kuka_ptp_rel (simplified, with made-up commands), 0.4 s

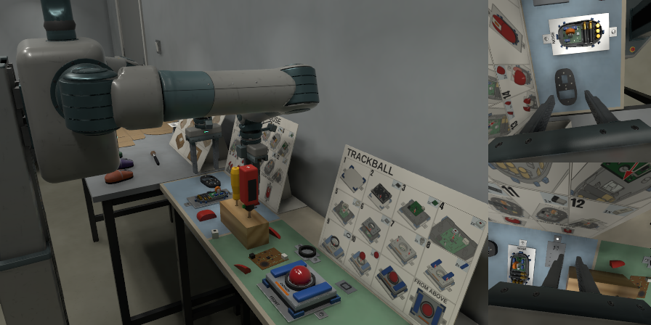R joints 89 6 -112 93 87 -68 87, 550 58 80, 0 1 -100, 1 -100 -1, 31. L joints 73 62 -96 113 -106 74 -34, 510 368 58, 0 0 -100, -100 -4 0, 76. Torso joints 775. Base. Camera -13 -1050 656, 41 84 -36, 89 -45 -3

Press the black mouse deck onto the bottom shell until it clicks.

R: PTP_REL {A1 0.77, A2 12.20, A3 -2.05, A4 4.93, A5 -1.72, A6 1.33, A7 -7.43}
L: PTP_REL {A1 -1.35, A2 -1.22, A3 -0.53, A4 -1.94, A5 -1.02, A6 -1.56, A7 -0.22}
SET_torso({t1 2.4})
